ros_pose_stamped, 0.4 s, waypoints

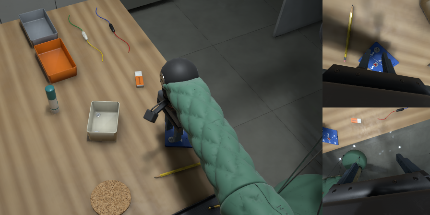R 424 -607 1080, 0 0 -100, 0 -100 0, 110. L 587 -266 826, 1 0 -100, 6 -100 0, 33. Camera 916 286 1689, -30 -57 -77, -90 42 4
right_pose: {position: {x: 0.4238, y: -0.6068, z: 1.0796}, orientation: {x: -1.000, y: 0.000, z: 0.001, w: 0.001}}
right_gripper: {position: 0.1100}
left_pose: {position: {x: 0.5872, y: -0.2661, z: 0.8258}, orientation: {x: -1.000, y: -0.031, z: -0.003, w: 0.000}}
left_gripper: {position: 0.0328}

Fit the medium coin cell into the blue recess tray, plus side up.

right_pose: {position: {x: 0.4236, y: -0.6066, z: 1.0797}, orientation: {x: -1.000, y: 0.000, z: 0.001, w: 0.001}}
left_pose: {position: {x: 0.5675, y: -0.2474, z: 0.8996}, orientation: {x: -1.000, y: -0.031, z: -0.003, w: 0.000}}
left_gripper: {position: 0.1072}
